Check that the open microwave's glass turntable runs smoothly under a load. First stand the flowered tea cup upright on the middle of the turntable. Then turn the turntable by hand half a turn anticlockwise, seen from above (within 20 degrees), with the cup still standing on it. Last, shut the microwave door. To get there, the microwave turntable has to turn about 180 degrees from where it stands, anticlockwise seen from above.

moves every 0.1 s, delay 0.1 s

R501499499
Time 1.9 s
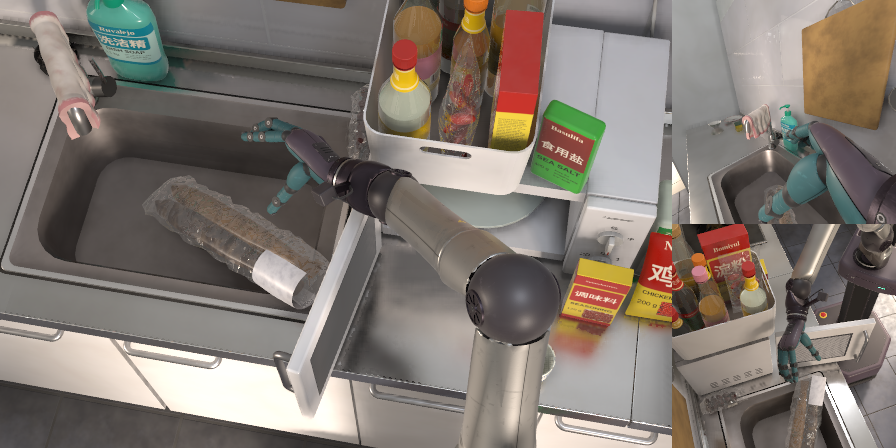C566 R452853432424565498471469590096t515488623i521606624m504606625r487607622l472604602e533775350

R501498499
R501494499e500495500
R500488499e500488501
R500480499e500481501
R500474499e500475500
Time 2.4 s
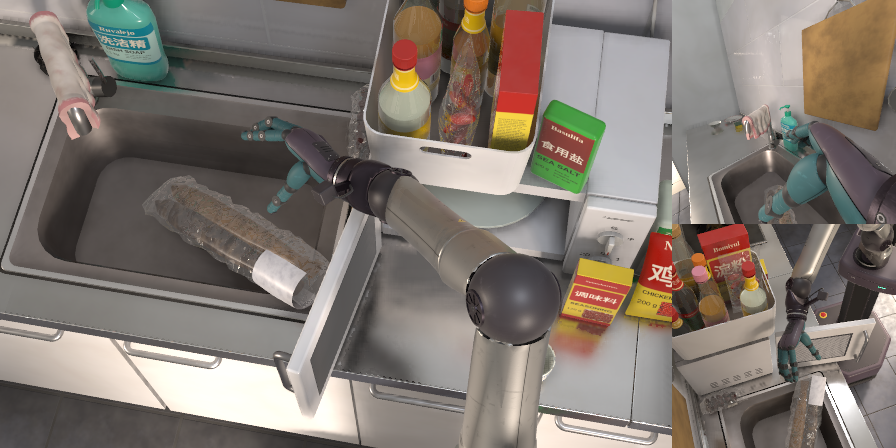C566 R452852432424565498471469591096t515488623i521606624m504606625r487607622l472604602e533773349

R501468499e500472498
R501466499e500470497
R501466499e500470498
R501468499e500471499
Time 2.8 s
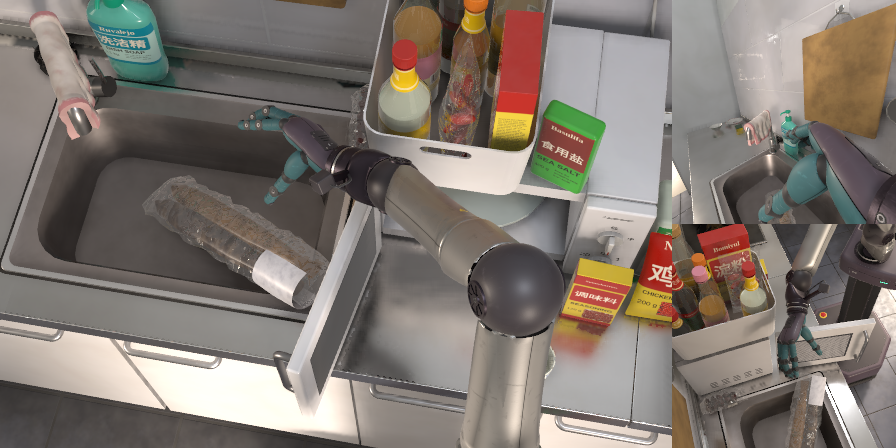C566 R452841432424565498471469590096t515488623i521606624m504606625r487607622l472604602e533763349

R501471500e500472501
R501471500e500472501
R501471499e500472501
R500470499e500471500
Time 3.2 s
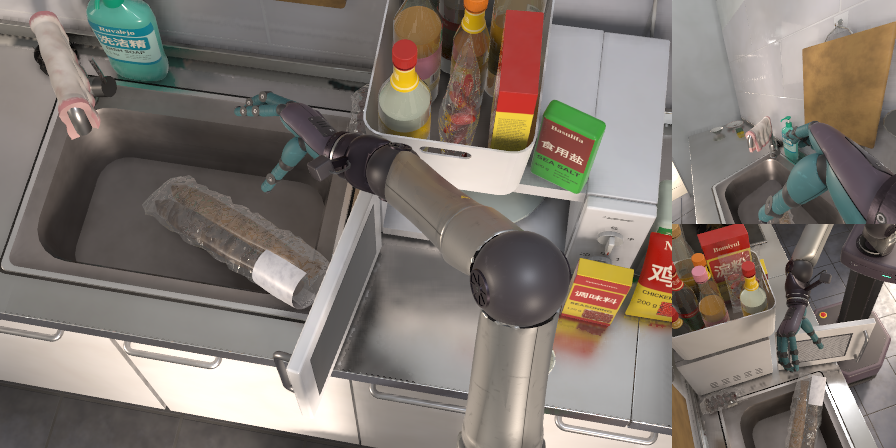C566 R452833432424565498471469591096t515488623i521606624m504606625r487607622l472604602e533756349

R500471499e500472501
R500471499e500472501
R501471499e500472501
R501471499e500471500
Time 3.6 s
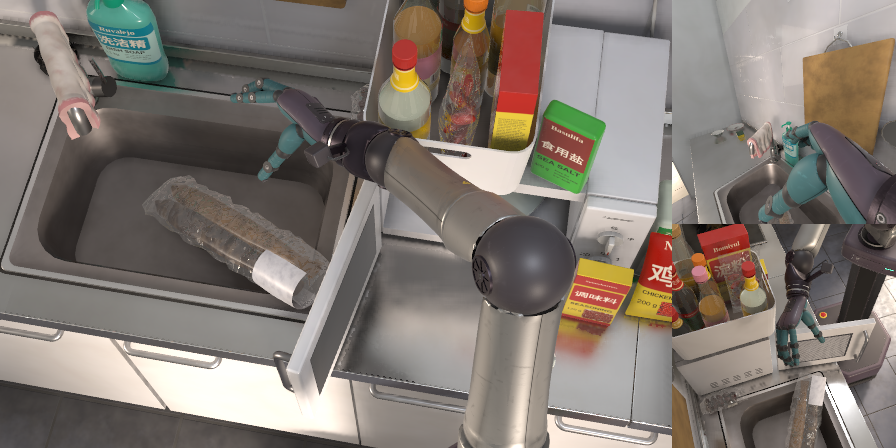C566 R452824432424565498471469590096t515488623i521606624m504606625r487607622l472604602e533747349

R501470499e500471500
R501470499e499471500
R501471499e500472501
R501471499e500472501
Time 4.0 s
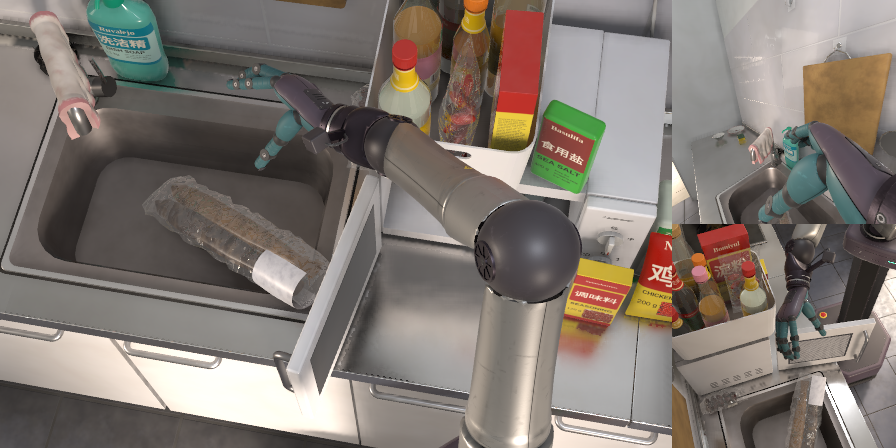C566 R452815432424565498471469591096t515488623i521606624m504606625r487607622l472604602e533738349

R501472499e500472501
R501474499e500473503
R500479499e499476505
R500486499e500483504
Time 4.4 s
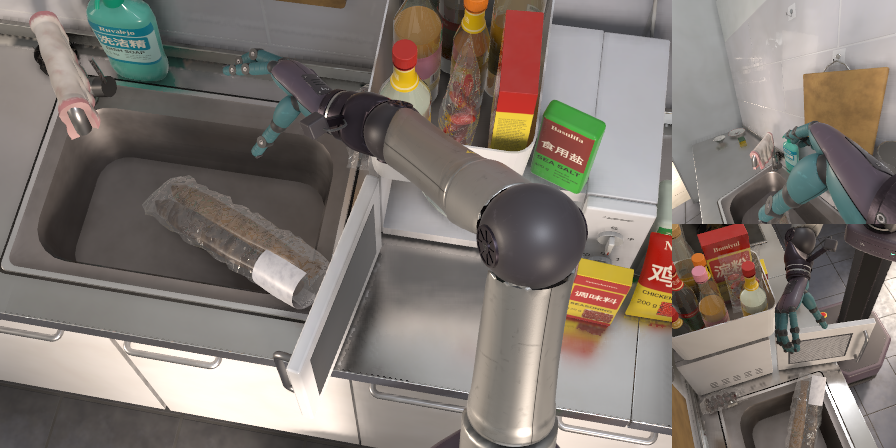C566 R452805432424565498471469590096t515488623i521606624m504606625r487607622l472604602e533727349

hold
hold
hold
hold
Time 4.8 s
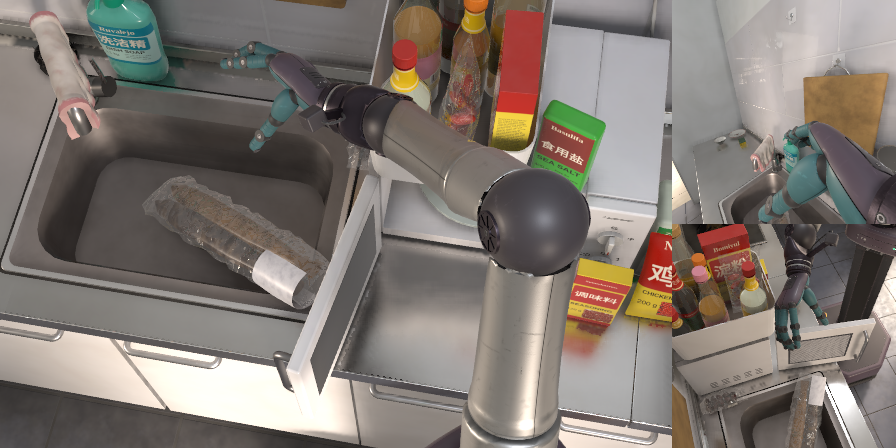C566 R452803432424565498471469591096t515488623i521606624m504606625r487607622l472604602e533725350

R509502493500506501500
R518507486500512502500
R526513479500518502500
R529517474500522502500
R530521473499524502500
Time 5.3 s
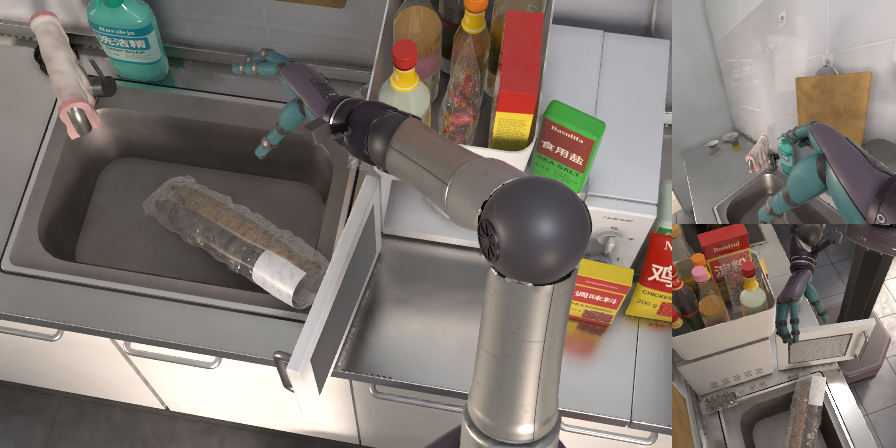C566 R456805430423564505481468593096t515488623i521606624m504606625r487607622l472604602e533722346

R531523472498526502500
R532524473498526502500
R533525472498526502500
R533526472499526502500
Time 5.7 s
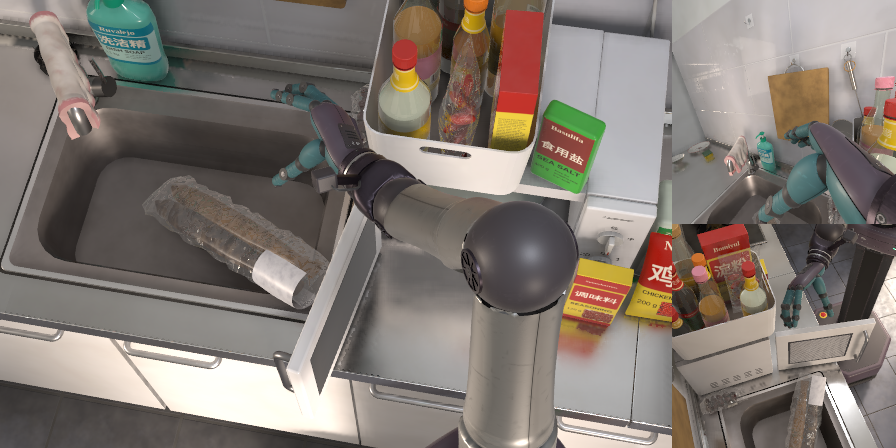C566 R466813421426562527510470595096t515488623i521606624m504606625r487607622l472604602e527719337

R533527472499526502500
R533529472499526502500
R532530472498526502500
R532531472498525502500
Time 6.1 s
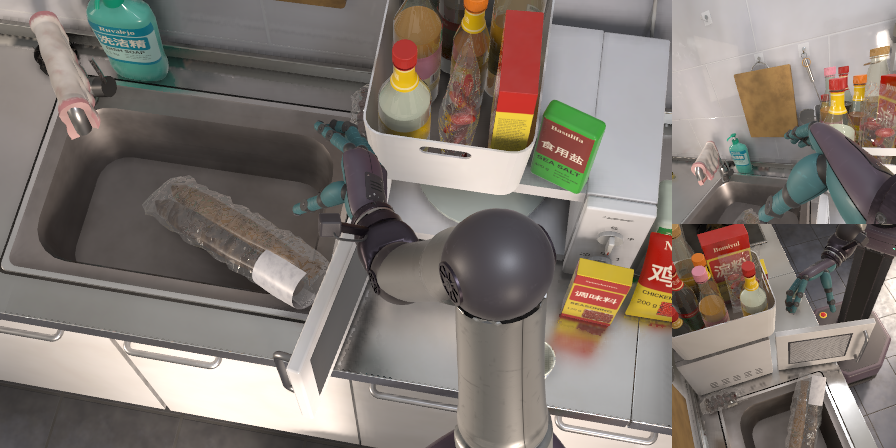C566 R475820414433560544533471590096t515488623i521606624m504606625r487607622l472604602e523719338

R531531473498525502500
R531532473499525502500
R531533473499526502500
R531534472499526502500
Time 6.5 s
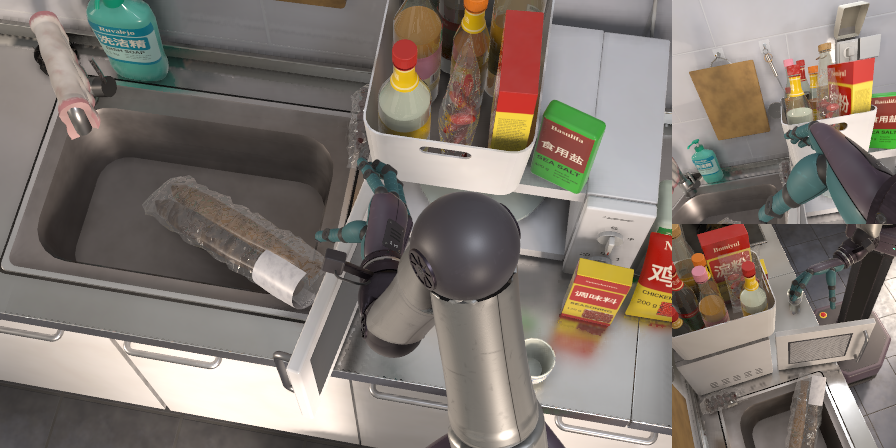C566 R485830406446560559557474578096t515488623i521606624m504606625r487607622l472604602e516723345

R530534473499526502500
R530535473499525503500
R530537473499525503500
R530538473499525503500
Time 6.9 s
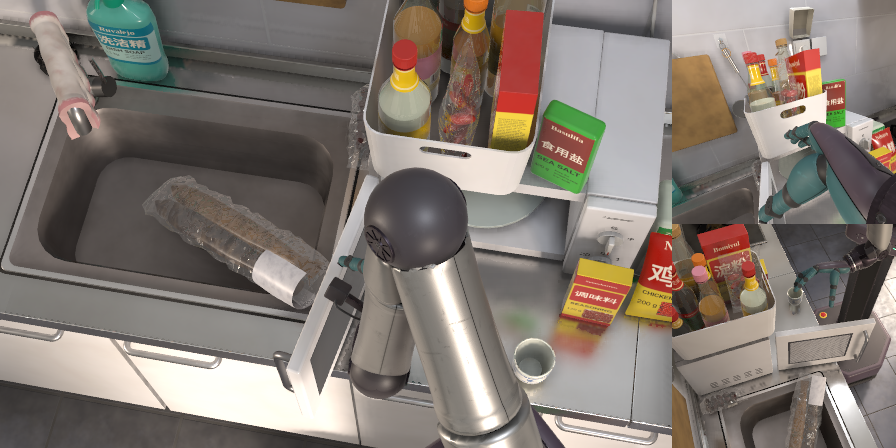C566 R496841398464560571577476559096t515488623i521606624m504606625r487607622l472604602e505733356

R530539474499526503500
R530540474499526503500
R531541474499525503500
R531542474499525502500
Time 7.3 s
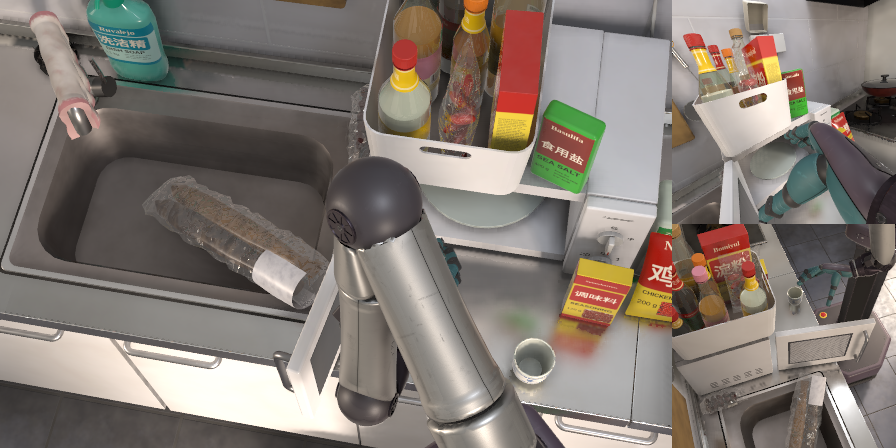C566 R506853390483560578591479536096t515488623i521606624m504606625r487607622l472604602e495748367

R531542474499525502500
R531543474498525502500
R532544475498525503500
R531543476498524503500e506548523
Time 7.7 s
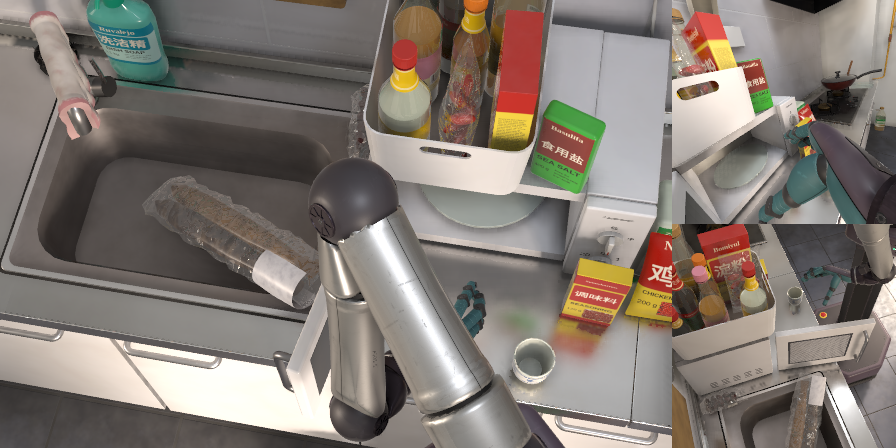C566 R516866382503561579598482510096t515488623i521606624m504606625r487607622l472604602e490764375

R529541478499523502500
R526537480499521502500
R523533483499518501500
R519527486499515501500
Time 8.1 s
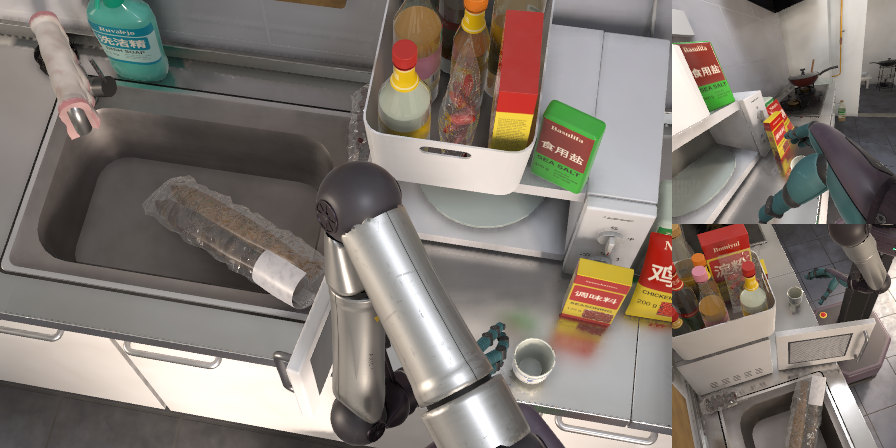C566 R526879375521562575598484486096t515488623i521606624m504606625r487607622l472604602e492779382

R515522488499511501500
R511514492499508501500
hold
hold
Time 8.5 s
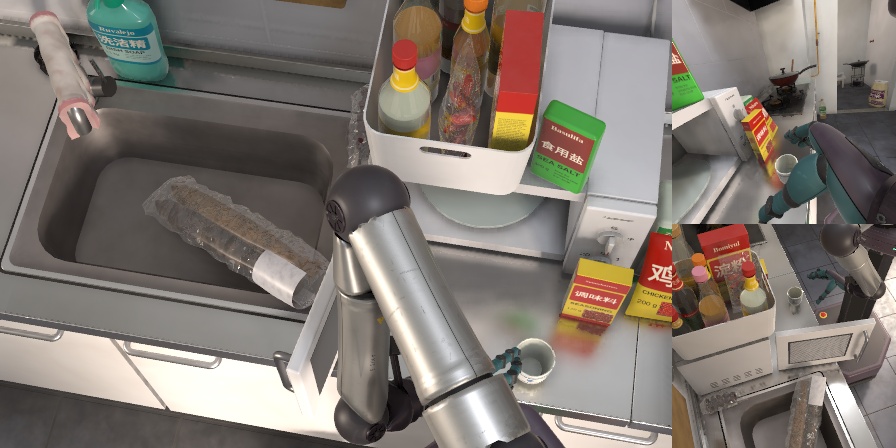C566 R531887371531563571595485472096t515488623i521606624m504606625r487607622l472604602e494787385

hold
hold
hold
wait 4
R511511498503498498500t500505501i500495501m500495500r500495500l500497502
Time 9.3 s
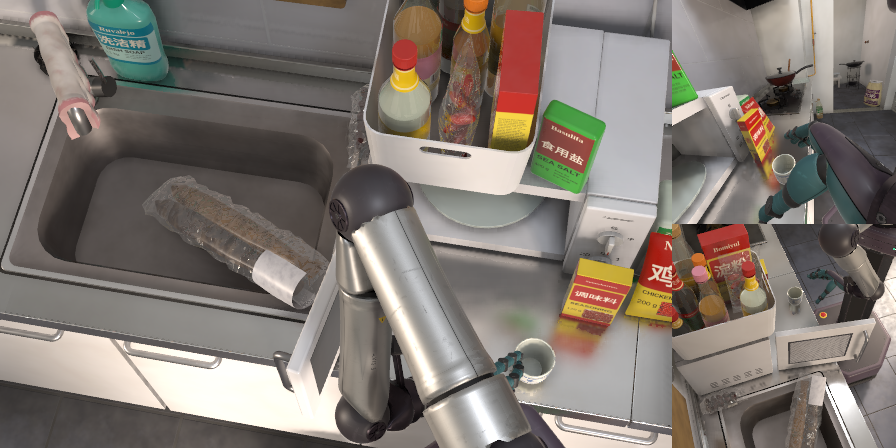C566 R532888371532564570594485470096t515488623i521606624m504606625r487607622l472604602e495787385

R521523497505496496500
R532538495508495493500t500505501i500496501m500495500r500495500l500497502
R539546495510494491500t500506501i500497500m500499500l500498501e488582492
R543551494511493490500t500501500i500499500m500499500e493591487
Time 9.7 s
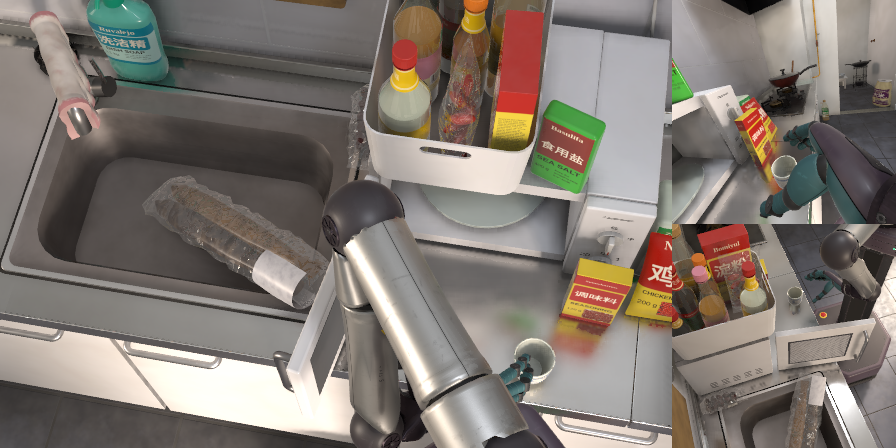C566 R540897370533556576595481473091t515495624i521600626m504601625r488601622l472601604e491804385

R544552495511493490500m500499500
R539549500510494491500
R533544506507495494500
R523537513504497496500
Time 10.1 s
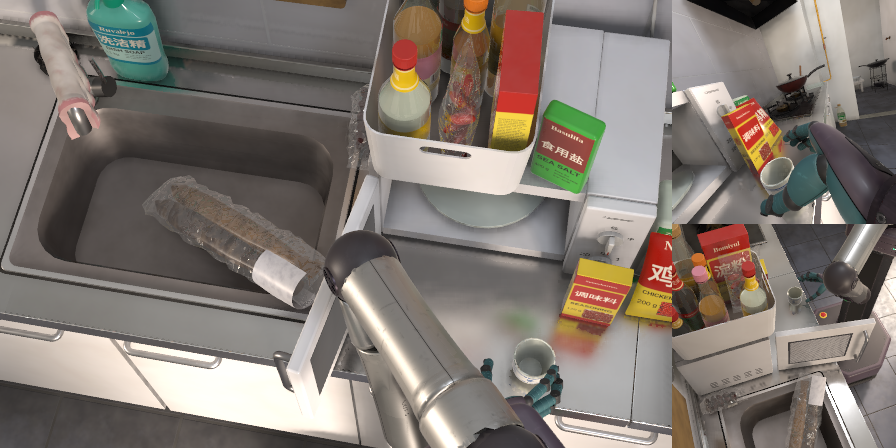C566 R551911370532545583594475477090t515494624i521600625m504600625r488600622l472600605e490825381

R516531517
R510524517
R507518514500500500500
R505511509
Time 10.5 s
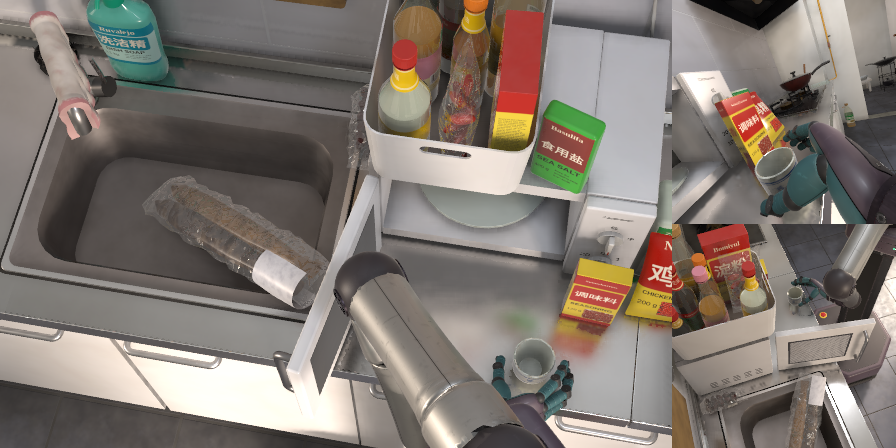C566 R556921375532542585594473478091t515494624i521600625m504600625r488600622l472600605e493836377

hold
hold
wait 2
Rt500506500i500495500m500495500r500495500l500499501
hold
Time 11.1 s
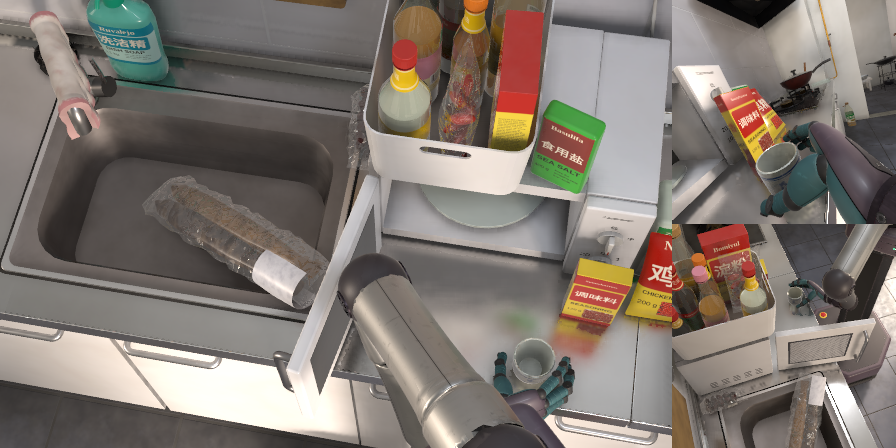C566 R557923376532542585594473478091t515494624i521600625m504600625r488600622l472600605e494837377

Rt500505500i500495500m500495500r500495500l500498501
Rt500505500i500495500m500495500r500495500l500495502
Rt500505500i500495500m500495500r500495500l500495502
Rt500505500i500495500m500495500r500495500l500495502
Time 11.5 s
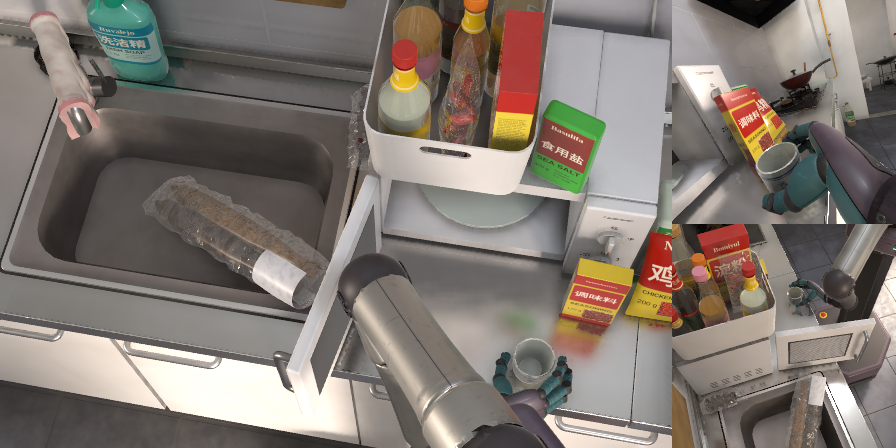C566 R557923376532542585594473478077t515501624i521593625m504594625r488594622l472596607e494837377

Rt500505500i500495500m500495500r500495500l500494501
Rt500505500i500495500m500495500r500495500l500496500
Rt500505500i500495500m500495500r500495500l500498500
Rt499500500i500501500m500495500r500495500
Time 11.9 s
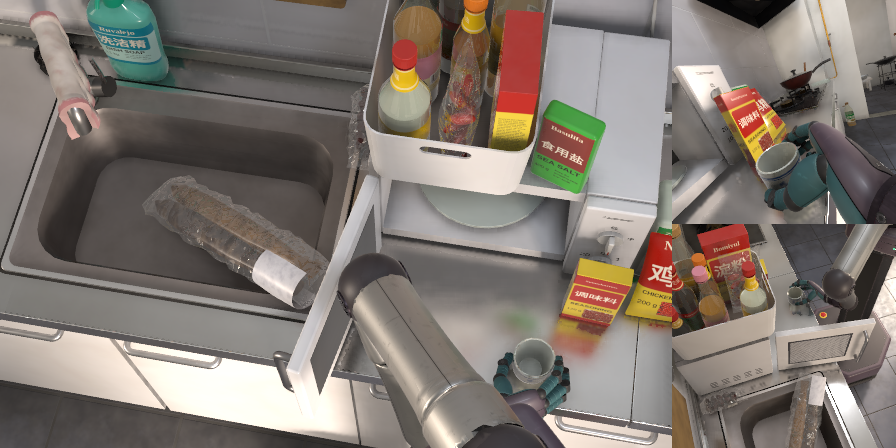C566 R557923376532542585594473478065t515507624i521587625m504587625r488587622l473584610e494837377

Ri500501500m500495500r500495500l499503498
Rt500499500m500495500r500495500l499503498
Rm500495500r500495500l499508498
Rt500505500i500498500m500499500r500499500
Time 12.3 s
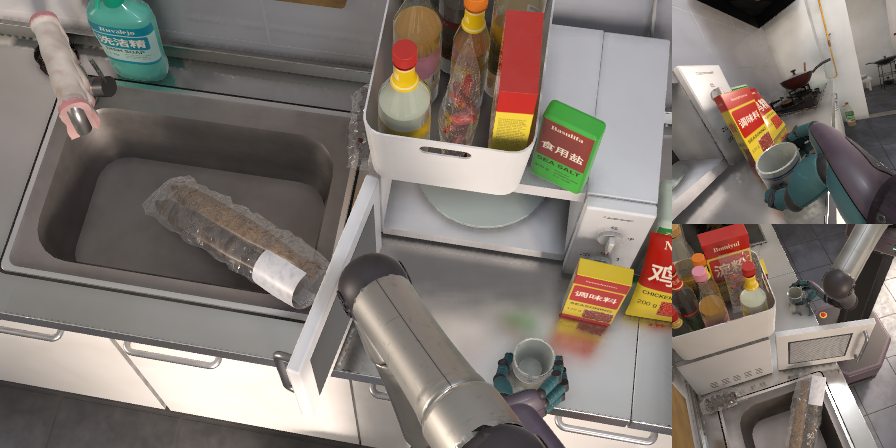C566 R557923376532542585594473478063t515507624i521587625m504582625r488581622l474583611e494837377

Rt500512500i500495500
Rt500517499i500493500m500498499r500501500
Ri500493500m500496499
Rt500515499i500491500m500493499r500498500
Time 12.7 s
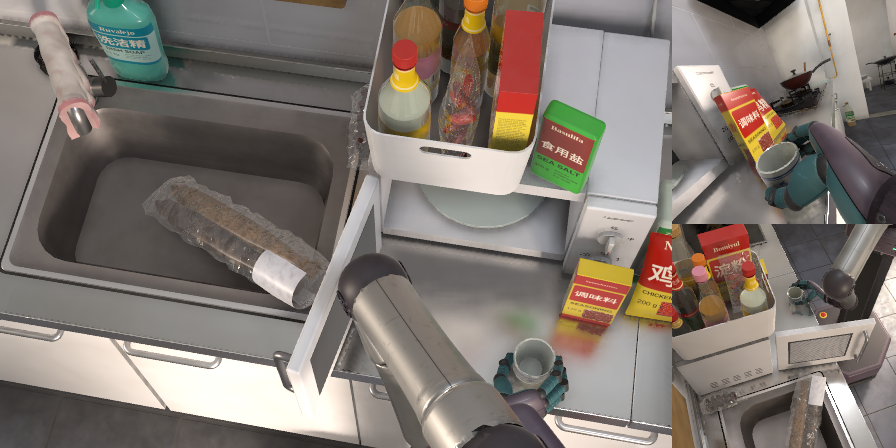C566 R557923376532542585594473478060t515509624i521586625m504582625r488579622l472590609e494837377

hold
Rl500499500
Rm500494499
hold
Rl500498500
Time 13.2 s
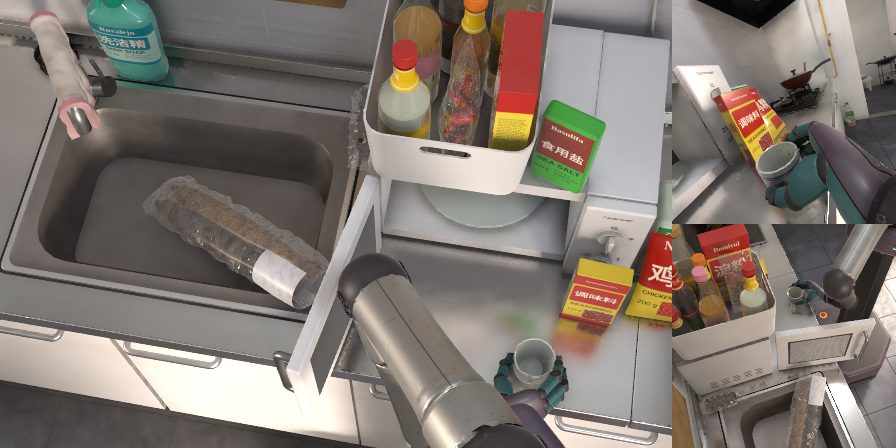C566 R557923376532542585594473478059t515509624i521586625m504581625r488578622l473589609e494837377

R500492500500499500500
R499479501500497500500
R496470505500493500500
R491471509500487500500l500499500
R487477513500481500500
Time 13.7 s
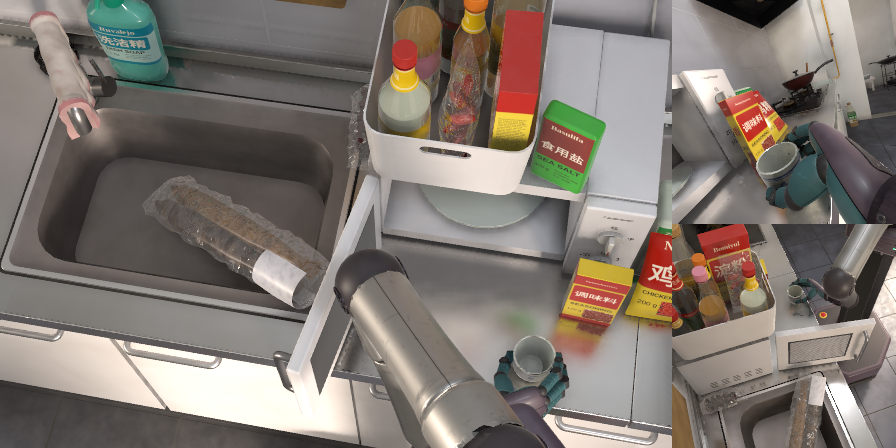C566 R557918377530542586594473481059t514509624i521586625m504581625r488578622l473587609e493834378

R484483515500478500500
R484486516500476500500l500499500
R483487517500476500500
R483487517501475500500
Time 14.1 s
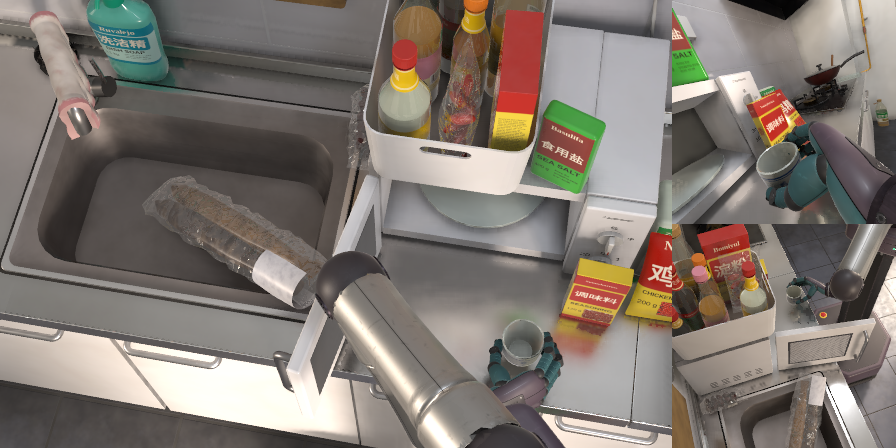C566 R550911382507543590596473505059t514509624i521586625m504581625r488578622l473585609e485832374

R483487518501475500500
R483488522500477500500
R483490530500479500500t502515499l500499500
R483492538500484500500
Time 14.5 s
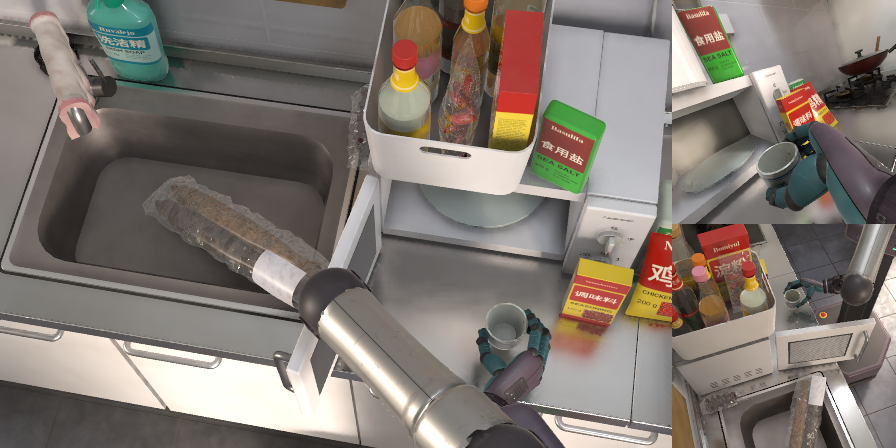C566 R544908389484542589592473530059t514509624i521586625m504581625r488578622l473585609e479834370

R485495543
R487497543
R490498538
R492498529
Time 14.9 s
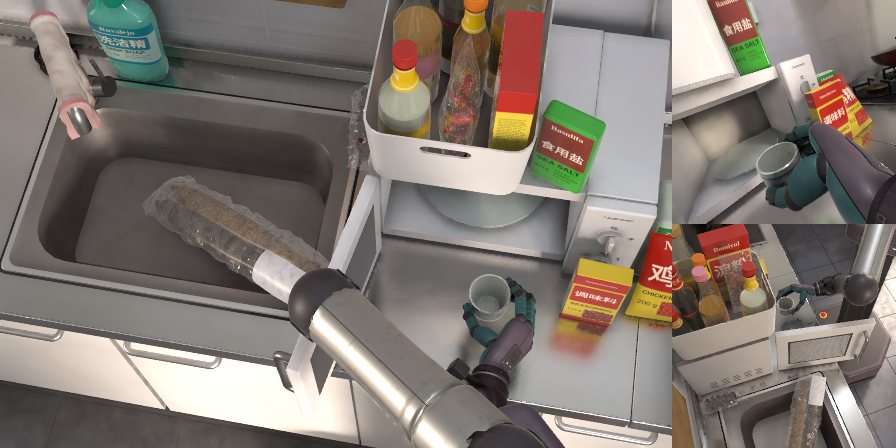C566 R539906400474542587588473540059t515509625i521586625m504581625r488578622l473584609e478830370

R496498517
R498499508
hold
hold
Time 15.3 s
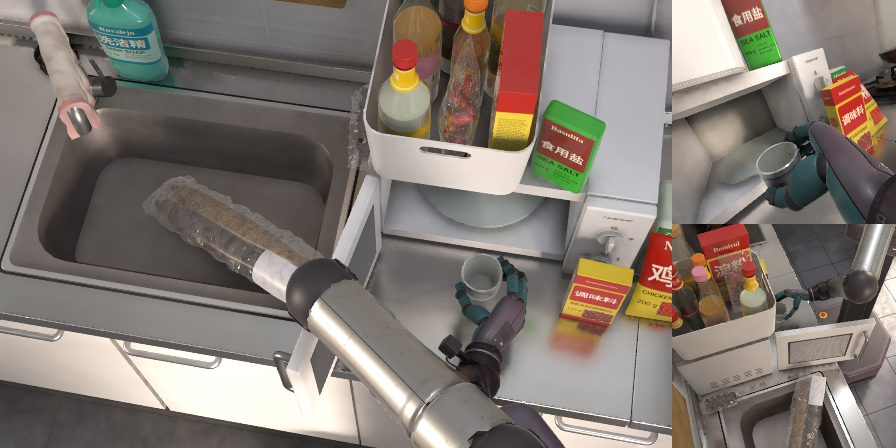C566 R537906408474542587588473540059t515509625i521586625m504581625r488578622l473584609e478826372

hold
R502500516
R503500533
R504499551e508489510
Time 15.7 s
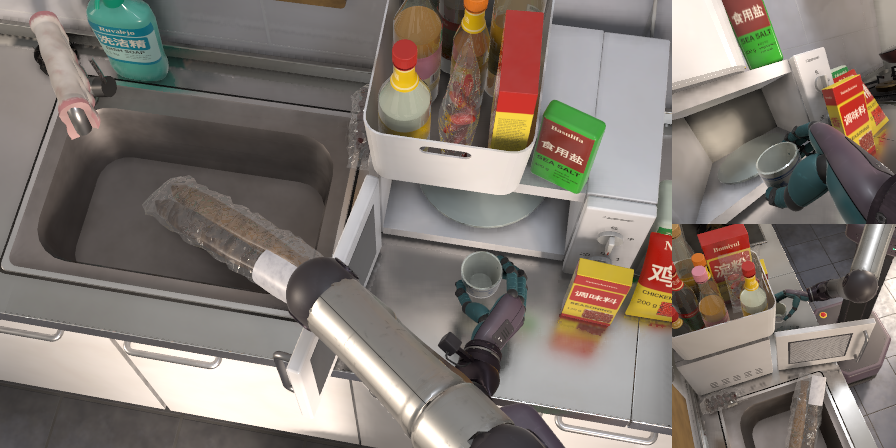C566 R537906410474542587588473540059t515509625i521586625m504581625r488578622l473584609e478826372

R505499561e510487512
R506499566e513489513
R506499568e515489514
R508500568e518493514
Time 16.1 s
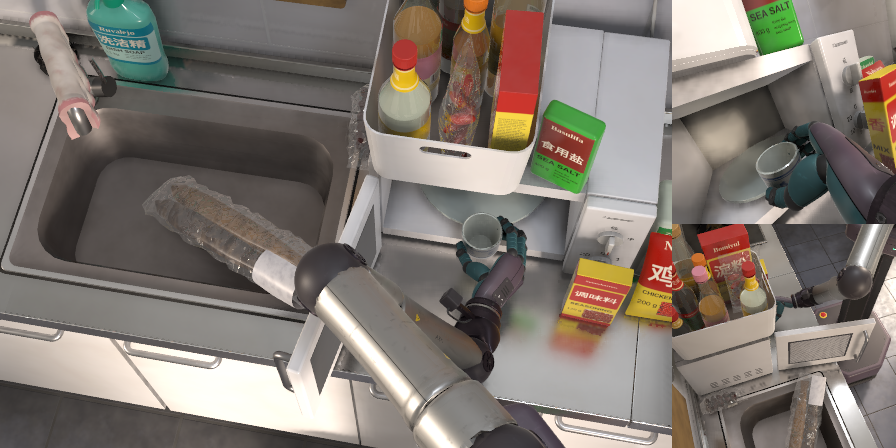C566 R539906429474542587588473540059t515509625i521586625m504581625r488578622l473584609e481823375

R508501567e520496514
R509502562e521500513
R508502557e521502512
R508502549
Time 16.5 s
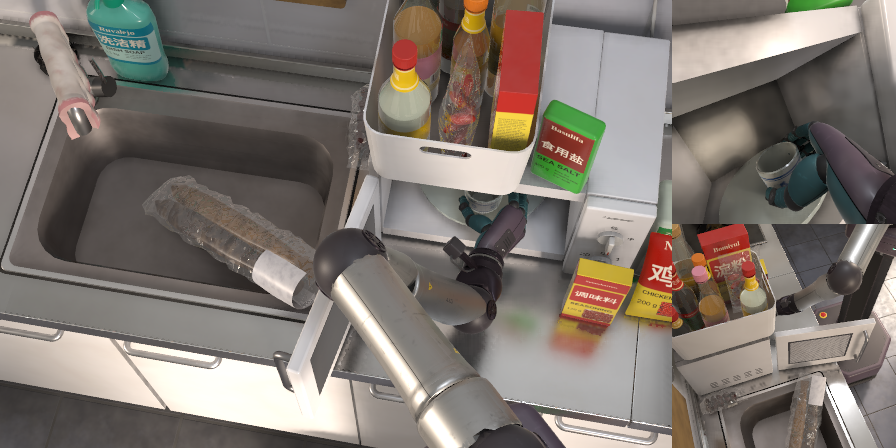C566 R541907450474542587588473540059t515509625i521586625m504581625r488578622l473584609e487821380

R507502542
R506502533
R505502525
R504502516
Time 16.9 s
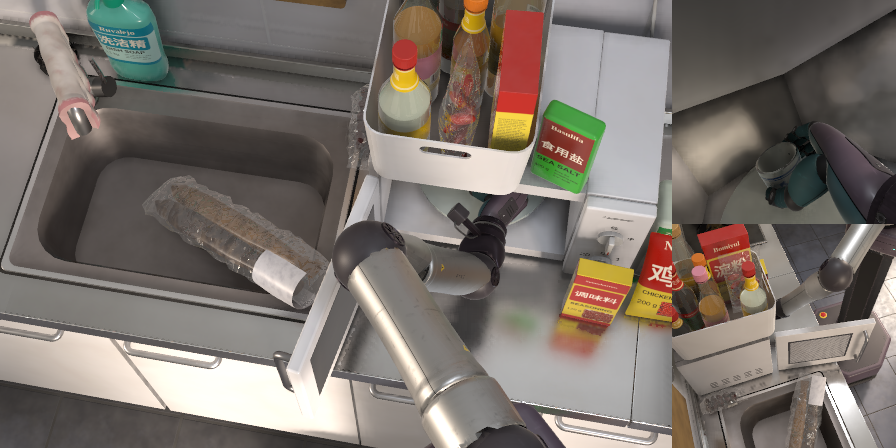C566 R543908464474542587588473540059t515509625i521586625m504581625r488578622l473584609e493822383

R503503508
R501504502
hold
R500503499
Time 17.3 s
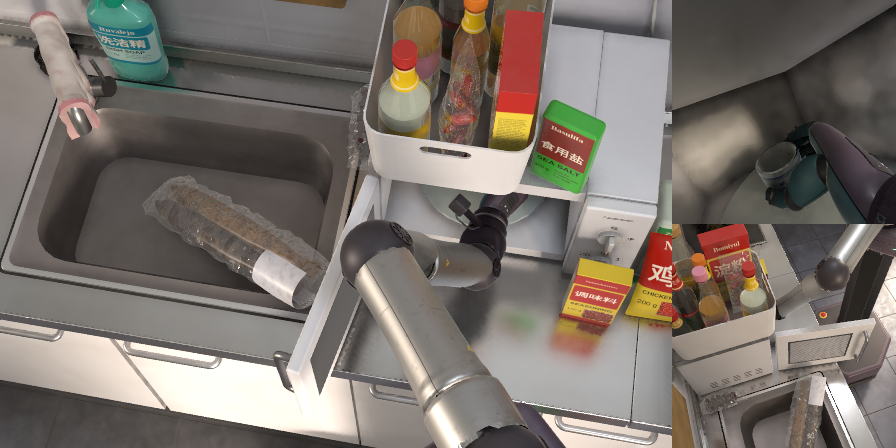C566 R544909467474542587588473540059t515509625i521586625m504581625r488578622l473584609e496824383

hold
hold
R500501499
hold
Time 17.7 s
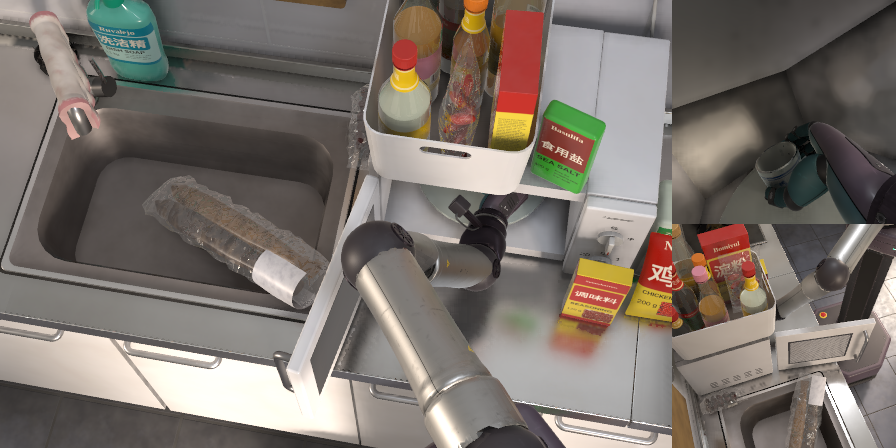C566 R544910467474542587588473540059t516509625i521586625m504581625r488578622l473584609e496824383

hold
Rt499507500i500496500m500497500l500499500
R501500498t499500500i500499500m500499500l500499500
Rt500498500i500502500m500502500r500502500l500503500
Rt500496500i500504500m500504500r500505500
R501500498t499490500i500510500m500513500r500517500l500511498
R501499497t499487500i500511500m500516500r500517500l500512496
